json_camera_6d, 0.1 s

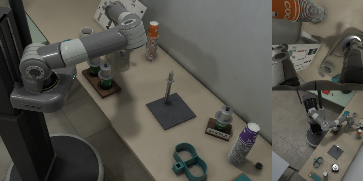R -41 -318 1746, 23 30 93, -51 85 -15, 152, tips 0 -108 167, 30 110 169, 0 95 175, -30 108 169. Base. Camera 1217, 6 -69 -73
{"arm": {"position": [-0.041, -0.318, 1.746], "rotation": [0.830, 0.435, -0.348, -0.507, 0.849, -0.147], "gripper": 0.152, "thumb": [0.000, -0.108, 0.167], "index": [0.030, 0.110, 0.169], "middle": [0.000, 0.095, 0.175], "ring": [-0.030, 0.108, 0.169]}, "base": [0.000, 0.000, 0.000]}

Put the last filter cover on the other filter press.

{"arm": {"position": [-0.039, -0.340, 1.723], "rotation": [0.830, 0.436, -0.348, -0.508, 0.848, -0.149], "gripper": 0.152, "thumb": [0.000, -0.108, 0.167], "index": [0.030, 0.101, 0.174], "middle": [0.000, 0.105, 0.170], "ring": [-0.030, 0.108, 0.169]}, "base": [0.000, 0.000, 0.000]}
